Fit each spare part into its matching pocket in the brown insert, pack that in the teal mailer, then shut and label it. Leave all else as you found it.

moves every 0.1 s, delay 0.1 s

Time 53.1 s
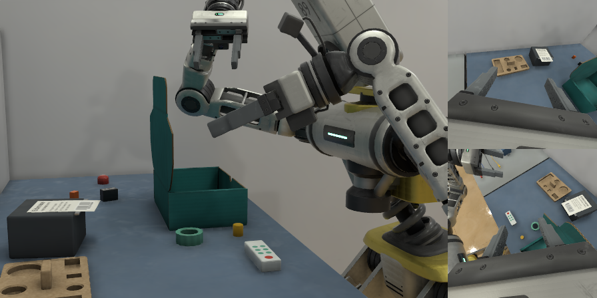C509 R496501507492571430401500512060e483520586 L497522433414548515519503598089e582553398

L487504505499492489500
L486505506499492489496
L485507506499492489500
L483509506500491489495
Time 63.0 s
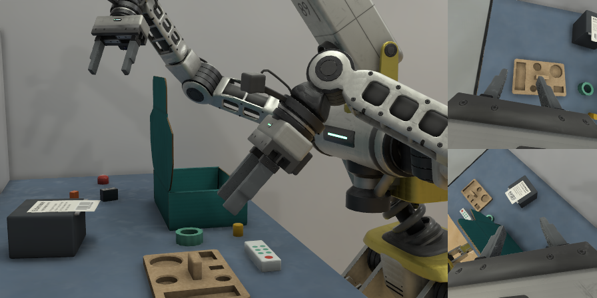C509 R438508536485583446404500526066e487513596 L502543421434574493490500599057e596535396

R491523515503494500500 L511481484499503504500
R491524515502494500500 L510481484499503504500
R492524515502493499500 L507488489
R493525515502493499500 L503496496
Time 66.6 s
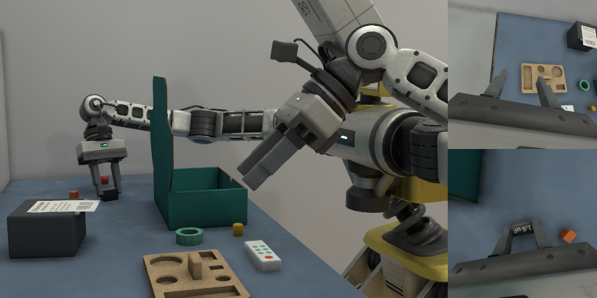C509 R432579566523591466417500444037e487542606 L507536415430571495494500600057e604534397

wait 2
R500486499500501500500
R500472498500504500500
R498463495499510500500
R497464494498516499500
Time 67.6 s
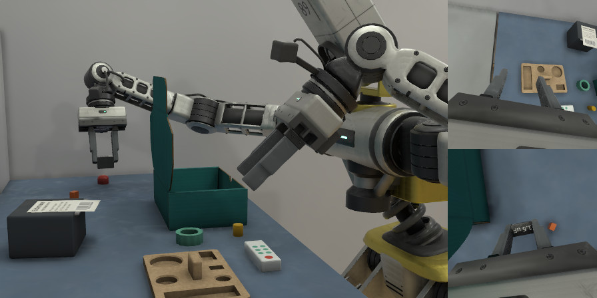C509 R430555561511589457403500475037e487534607 L507536415430571495494500600057e604534397

R498470489498517499500
R498470487498517500500
R499470487497517500500
R499470486497517500500
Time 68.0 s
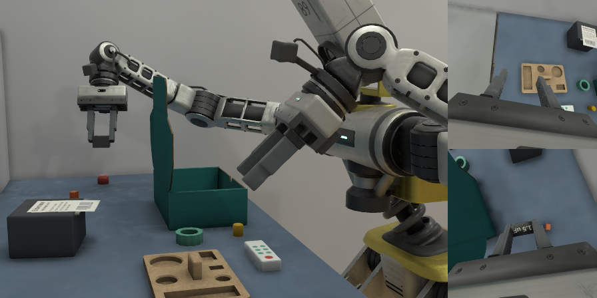C509 R430540556499588452400500503037e487529607 L507536415430571495494500600057e604534397

R500471484498517500500
R500470482498517501500
R501472482498516501500
R502474482498515500500
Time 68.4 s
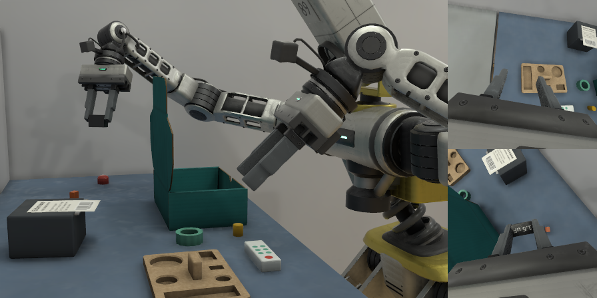C509 R430529549487586451403500524037e487524605 L507536415430571495494500600057e604534397

R503474480499515500500
R503473478499516501500
R505474475498516501500
R506476475498515501500
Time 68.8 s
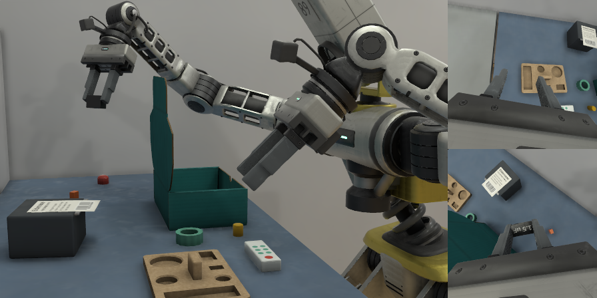C509 R431518540476585454411500546037e487519600 L507536415430571495494500600057e604534397

R506479475499514500500
R507481476499513500500
R508484476499512501500
R509485475499511501500
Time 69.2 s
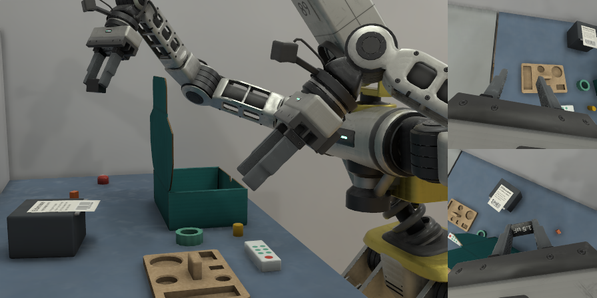C509 R434510529466584458422500562037e486513593 L507536415430571495494500600057e604534397

R509487473499511500500
R510489472500512500500
R512492472500511501500
R513494474500510501500
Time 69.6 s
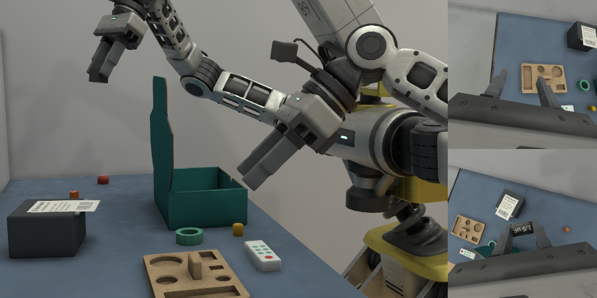C509 R438505518459584464433500574037e487507585 L507536415430571495494500600057e604534397

R508496483499506500500
hold
R500500500
R500500501500500500500
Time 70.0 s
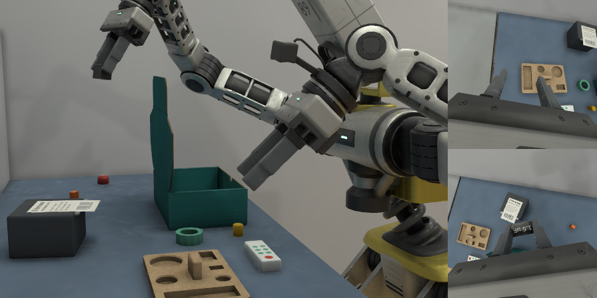C509 R441504513457584466437500578037e487506582 L507536415430571495494500600057e604534397

R501500498
R506500488501504500500
R512500478501508500500
R516502473500509500500
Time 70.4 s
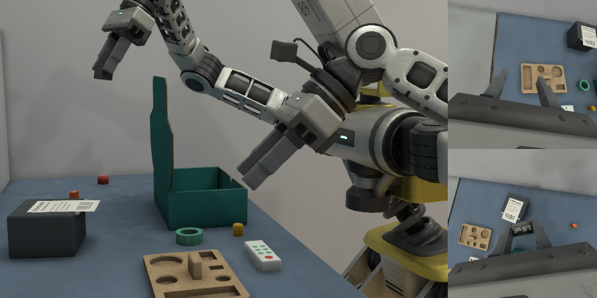C509 R443504509456584469442500582037e487504578 L507536415430571495494500600057e604534397

R516504474500508499500
R515506476500507499500
R516508476500507499500
R516511477501507499500
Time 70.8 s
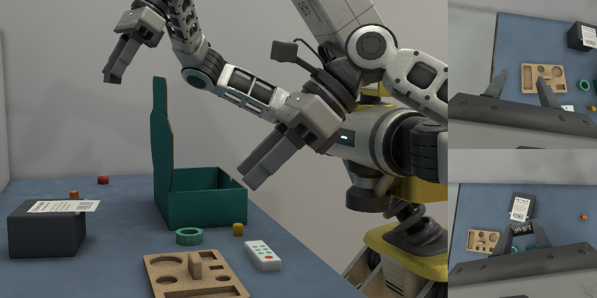C509 R451507497453585475453500588037e488503569 L507536415430571495494500600057e604534397

R517513478501506499500
R518515477500506499500e504497484
R520517477500506499500e506493486
R521519478501506498500e506495485
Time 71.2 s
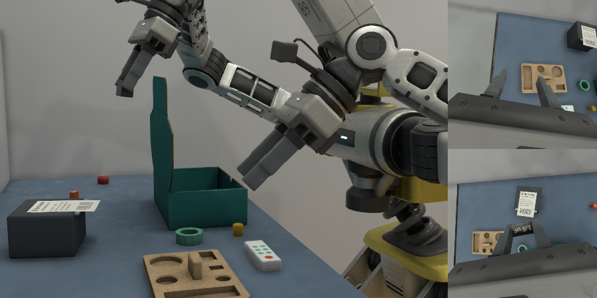C509 R459514487452585480461500592037e490501562 L507536415430571495494500600057e604534397

R521521480501505498500
R518522482501505498500
R518522484500504498500
R519523484500504498500
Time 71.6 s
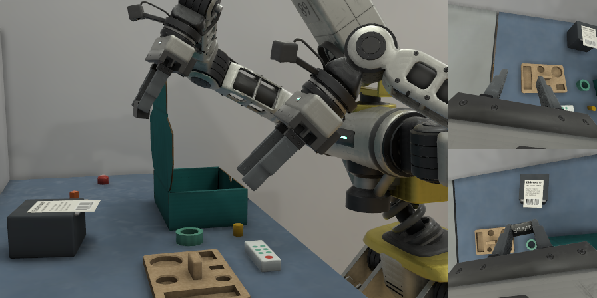C509 R466522480453587484467500594037e491503556 L507536415430571495494500600057e604534397

R520525484501504498500
R522528484501504498500
R523530485500503498500
R521529487500502498500
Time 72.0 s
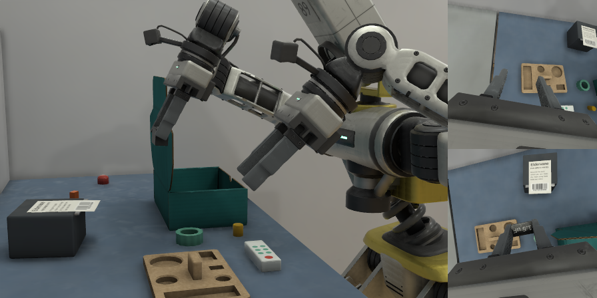C509 R475534474455588487473500596037e491507549 L507536415430571495494500600057e604534397

R519528489501502498500
R521531490501502498500
R523534490500502498500
R523534490500501498500
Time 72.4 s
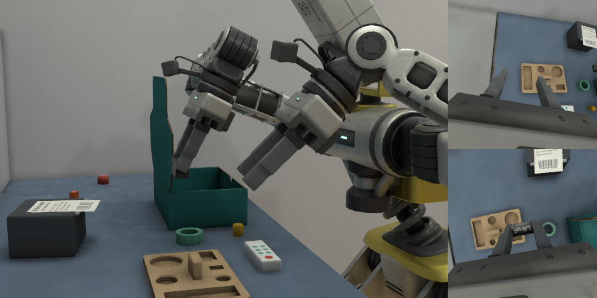C509 R484547469457589489475500597037e492512544 L507536415430571495494500600057e604534397

R522532491501500498500
R524536492501500498500
R526541492500500498500
R525539493500500498500
